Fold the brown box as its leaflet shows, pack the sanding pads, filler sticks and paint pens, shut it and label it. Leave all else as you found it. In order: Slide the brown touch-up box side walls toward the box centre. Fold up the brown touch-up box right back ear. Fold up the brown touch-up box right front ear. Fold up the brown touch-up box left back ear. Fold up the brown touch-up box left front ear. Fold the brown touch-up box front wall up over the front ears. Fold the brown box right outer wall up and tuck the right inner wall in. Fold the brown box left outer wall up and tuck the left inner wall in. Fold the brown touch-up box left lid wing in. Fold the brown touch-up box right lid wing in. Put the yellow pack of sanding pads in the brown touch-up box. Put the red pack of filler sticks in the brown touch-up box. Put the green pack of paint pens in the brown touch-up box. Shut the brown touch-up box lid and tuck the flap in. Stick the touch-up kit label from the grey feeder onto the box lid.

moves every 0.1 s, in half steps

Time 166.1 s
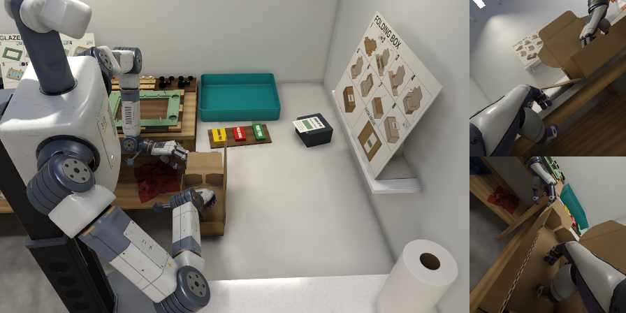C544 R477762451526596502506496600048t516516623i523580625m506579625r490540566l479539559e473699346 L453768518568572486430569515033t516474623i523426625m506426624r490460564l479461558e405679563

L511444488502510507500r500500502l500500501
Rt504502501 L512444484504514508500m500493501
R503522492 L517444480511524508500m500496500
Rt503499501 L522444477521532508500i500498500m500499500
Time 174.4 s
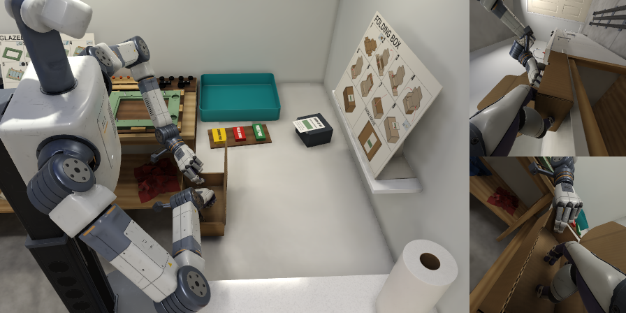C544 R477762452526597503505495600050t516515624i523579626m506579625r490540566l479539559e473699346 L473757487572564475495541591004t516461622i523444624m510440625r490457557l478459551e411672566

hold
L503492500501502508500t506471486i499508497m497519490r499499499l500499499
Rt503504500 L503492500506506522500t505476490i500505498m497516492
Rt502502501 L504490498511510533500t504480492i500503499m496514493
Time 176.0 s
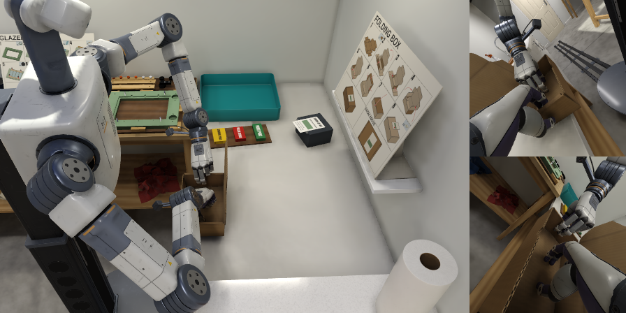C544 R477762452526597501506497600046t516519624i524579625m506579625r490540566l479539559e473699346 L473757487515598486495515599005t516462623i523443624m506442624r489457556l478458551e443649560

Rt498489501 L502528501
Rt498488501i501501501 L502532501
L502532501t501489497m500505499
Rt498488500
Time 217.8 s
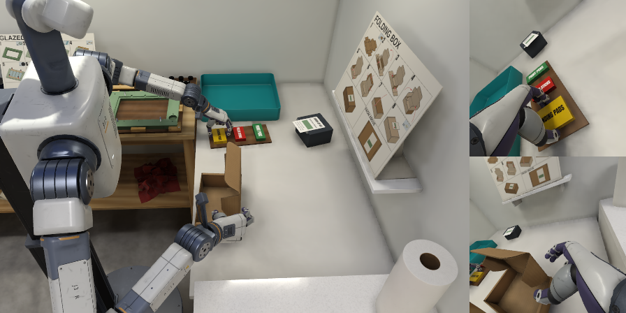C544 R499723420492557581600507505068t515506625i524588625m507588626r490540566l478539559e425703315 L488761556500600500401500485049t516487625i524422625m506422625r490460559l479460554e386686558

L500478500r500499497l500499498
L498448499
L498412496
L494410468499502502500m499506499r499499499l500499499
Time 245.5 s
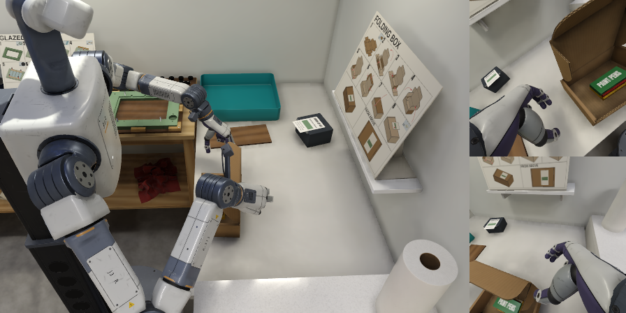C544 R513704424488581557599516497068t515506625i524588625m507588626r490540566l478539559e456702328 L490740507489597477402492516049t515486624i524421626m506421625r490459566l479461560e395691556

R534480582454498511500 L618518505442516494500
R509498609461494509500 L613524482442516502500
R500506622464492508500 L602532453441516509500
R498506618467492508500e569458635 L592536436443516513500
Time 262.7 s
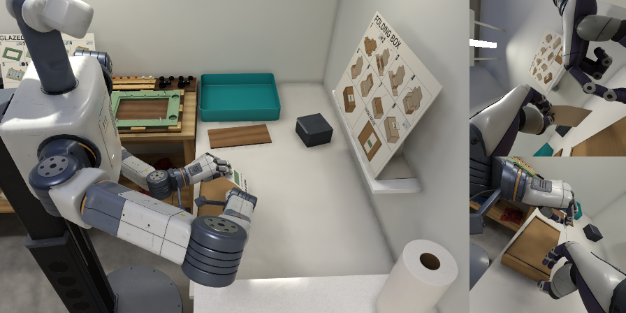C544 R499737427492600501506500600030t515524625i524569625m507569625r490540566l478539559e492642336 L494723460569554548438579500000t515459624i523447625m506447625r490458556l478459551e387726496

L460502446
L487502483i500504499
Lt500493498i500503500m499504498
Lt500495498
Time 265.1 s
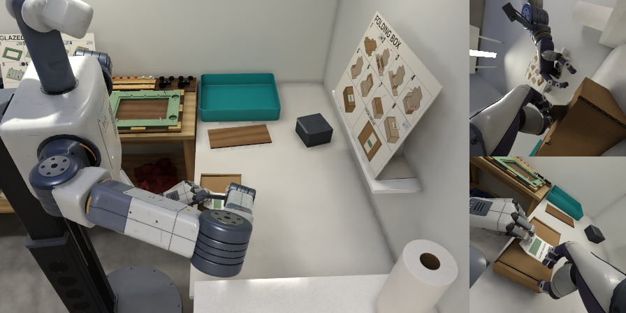C544 R499740434492600501506500600030t515524625i524569625m507569625r490540566l478539559e495645343 L479745453573551545439579510000t514459623i524446625m506448624r490458556l478459551e380724501

L500500500
hold
R500502507 Lt500496499m500502499
R499512542 L501498498t500499500i500501500m500501500
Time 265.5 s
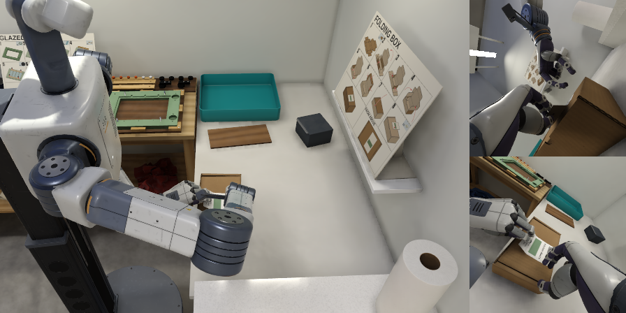C544 R499740435492600501506500600030t515524625i524569625m507569625r490540566l478539559e495645343 L479745453573551545439579510000t514459624i524446625m506447624r490458556l478459551e380724501

R497522575 L503496500t500501500i500499500m500499500
R498524560 L504494501t500503500i500496500m500497500
R501522526 L504494501t500505500i500494500m500495500
R502522501 L504492498t500512500i500490500m500489500r500500503l500501502
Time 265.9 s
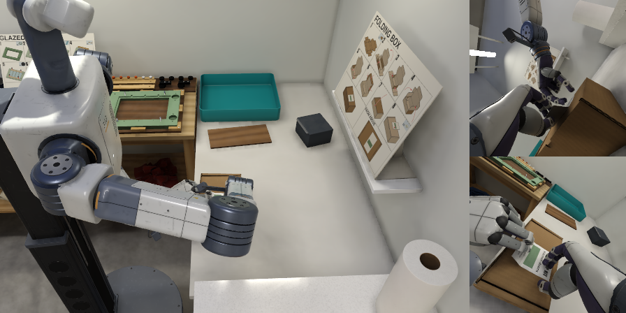C544 R498745445491600501506500600030t515524625i524569625m507570625r490540566l478539559e498649354 L480744453573551545439578510005t514463624i524442625m506443624r490458556l478459551e380724500

R500522497e496526495 L502492497t500514500m500491501r500501504l501502505
R500520497e494532491 L503494500t501512500i500495500m500494501r500502507l500501504
R501522498e493534490 L504496501t501508500r500501504
R500522497e497520498 Lm500499500r500499503l500500502
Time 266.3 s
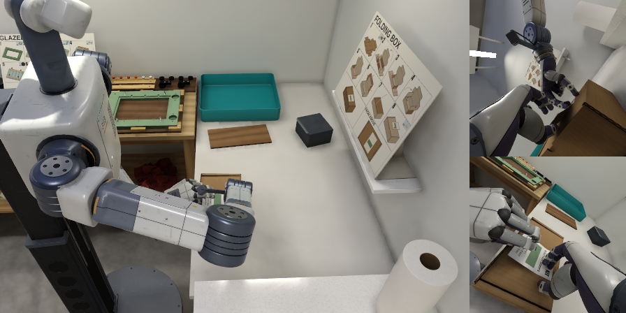C544 R498746446492600502506499600030t515523625i524569625m507567624r490540566l478539559e497654353 L480742453573551545439579510026t516476624i524435625m506435625r490459563l478460556e381724500

Lt500502500r500500502
Rm499503502 L502502501t499500501r500500502
Rt500502500 Lt499499501l500500502
Rm499504502 Lt499498501r500500502
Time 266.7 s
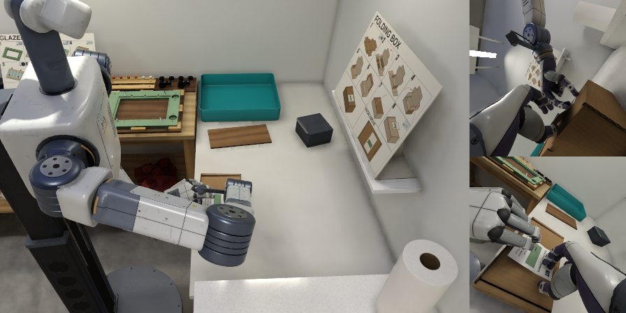C544 R498746446492600501506499600031t515523624i524569625m506567624r490540566l478539559e497654353 L480742452573551545439579510026t516477625i524435625m506435625r490459565l478460558e381725500

R502522494 Lt499497500r500501501l501500501
Rm500504503 L505502504t498497500r500501501l501500501
Rt500503500m500505503 Lt498497500
L506502502l500501501
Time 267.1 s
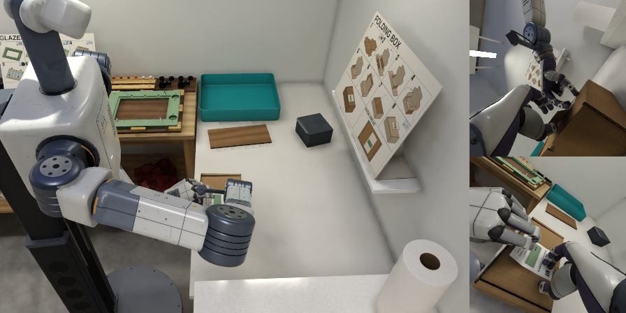C544 R498746446492600502506499600030t515523624i524569625m506568624r490540566l478539559e497654353 L480742453573551545439579510022t516472625i524435625m506435625r490460566l479460559e381725500

Lt498499500
Rm500506503
hold
L496500502
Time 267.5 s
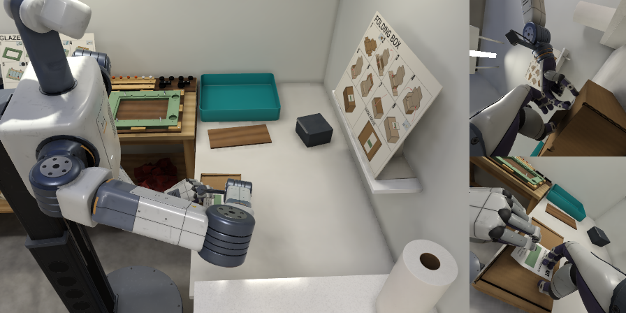C544 R498746446492600502506499600030t515524625i524569625m506568624r490540566l478539559e497654353 L480742453573551545439579510021t515472625i524435625m506435625r490460566l478461560e381725500

Rt500503500m500507504 L482498504
L470498503
Rt500504499 L467496501t501500500
Rm500508504 L467498501t501500500
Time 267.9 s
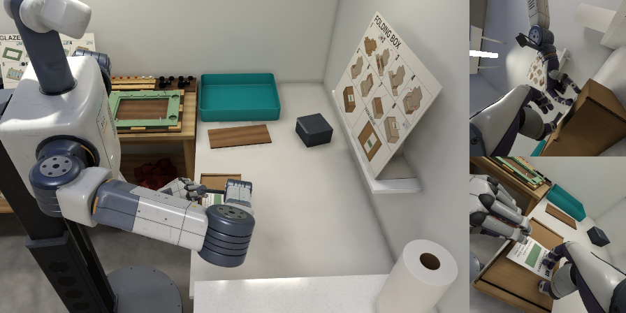C544 R498746446493600502506499600030t515524624i524569625m506568624r490540566l478539559e497654353 L473741453573551545439579510021t515472625i524435625m506435625r490460566l478461560e377723502

L467498501
Rm500509504 L474498501
hold
Rm500510505
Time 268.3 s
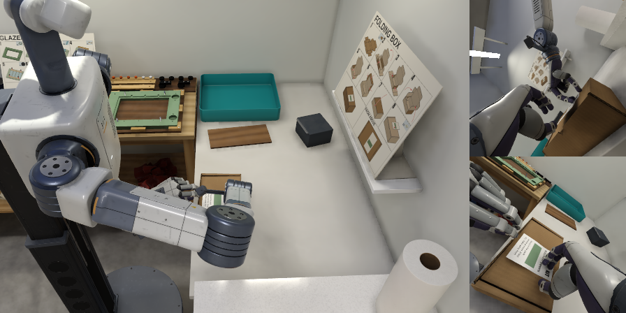C544 R498747446493600503506498600028t515526624i524569625m506567624r490540566l478539559e497654352 L469741453573551545439579510021t515471625i524435625m506435625r490460566l478461560e373722503

Rt501501500
Rm500511505 L503502502
R501514496t501498501i500502500m500514505 L499496519t500512500i500488500m500488500
R501498496m500515505 L488484546t500519500i500481500m500481500
R500484497t500497500m500515504 L488478570
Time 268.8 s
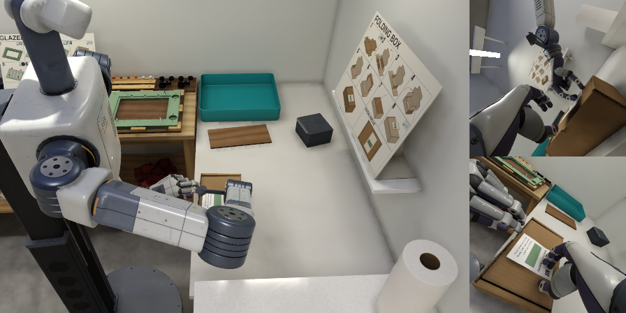C544 R498746445492600502506498600031t516524625i524571625m506570626r490540566l478539559e497654352 L468739457573551545439579510042t515481625i524424625m506424625r490460566l478461560e372720507

R500470500m501513503 L496478579
R484474515m500500499 L502482581
R454492538m500491497 L505482578i500499500m500499500
R445510544m500490497 L507482582
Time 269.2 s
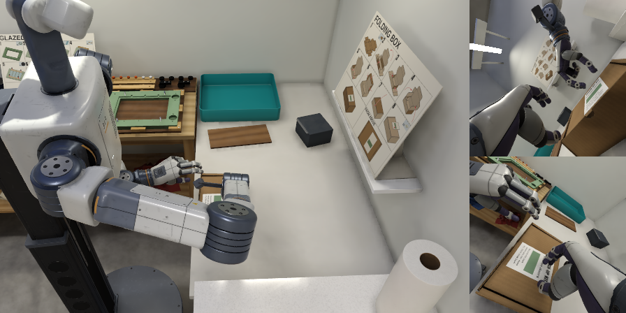C544 R494742448492600501506499600037t515523624i524571625m506578627r490540566l478539559e498652354 L468735474573551545439578510059t515490625i524416625m506416625r490460566l478461560e370714522

R470520527 L507484582
R492524507m500497499 L505484581
R501524498 L506484579502500501500
R500520497 L506482579
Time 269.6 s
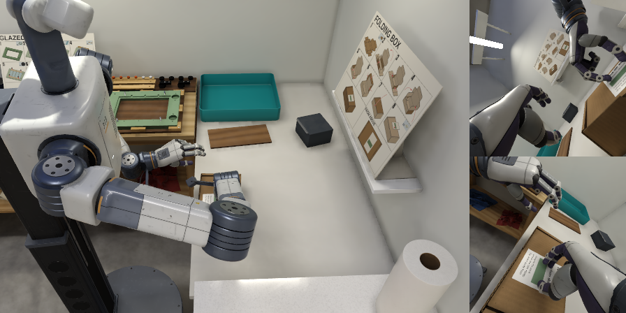C544 R490746452491600501506500600034t515523624i524571625m506572625r490540566l478539559e498656357 L469731491573551545439578511059t515491625i524416625m506416625r490460566l478461560e370704537

L506482579e513442567
R500502497 L505488564
R500490497m500501501 L505494531
R501478498
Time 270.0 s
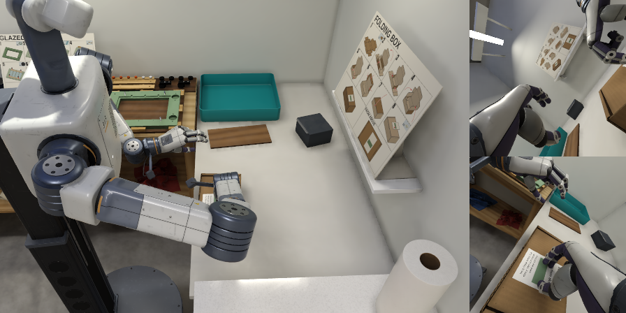C544 R490746452492600501506500600034t515523624i524571625m506571625r490540566l478539559e498657356 L470729504573551545439578511059t515491625i524416625m506416625r490460566l478461560e372695547

R501468498e504472498
R481478499e501488496 L498500499
R444498501
R436514502
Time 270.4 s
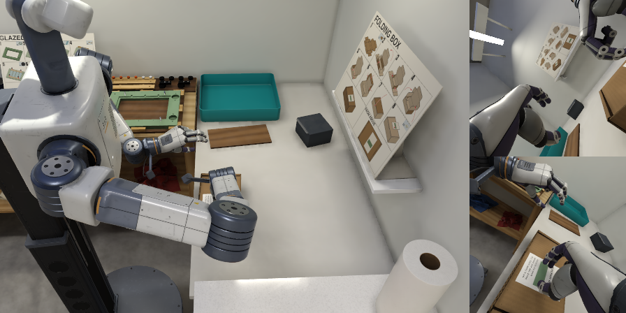C544 R485742452492600501506500600034t515523624i524571625m506572625r490540566l478539559e498656355 L470729503573551545439578511059t515491625i524416625m506416625r490460566l478461560e372695547

R464520501
R491522498
R501524498
R500520500
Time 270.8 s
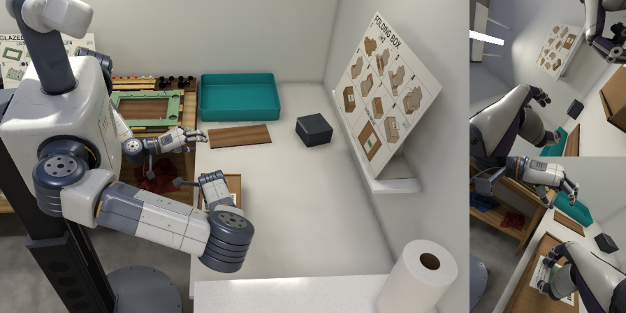C544 R481746452492600501506500600034t515523624i524571625m506572625r490540566l478539559e496662354 L470729503573551545439578511059t515491625i524416625m506416625r490460566l478461560e372695547

hold
R501494498
R501470498
R500444493
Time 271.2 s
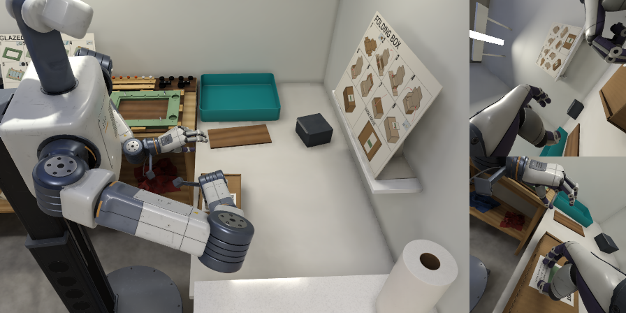C544 R481745452492600501506499600034t515523624i524571625m506571625r490540566l478539559e496661354 L470729503573551545439578511059t515491625i524416625m506416625r490460566l478461560e372695547

R498428479
R498430459e496436455
R500442440e487438440
R499452427e478440429
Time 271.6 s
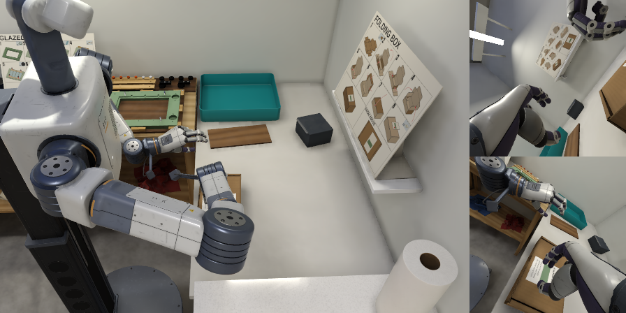C544 R481732446492600501506499600034t515523624i524571625m506571625r490540566l478539559e495649345 L470729503573551545439578511059t515491625i524416625m506416625r490460566l478461560e372695547

R497456423
R499456424
R500454426
R498464442
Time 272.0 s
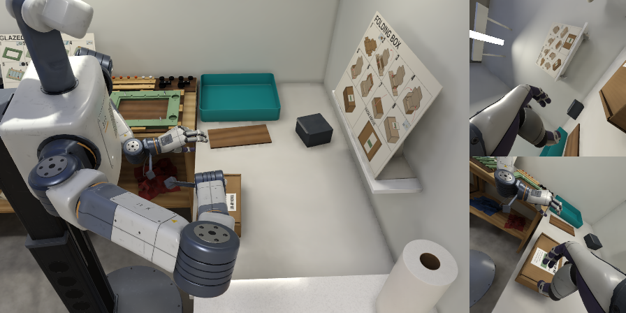C544 R481721428492600501506499600034t515523624i524571625m506571625r490540566l478539559e487638329 L470729503573551545439578511059t515491625i524416625m506416625r490460566l478461560e372695547

R499484472
hold
hold
R500500503
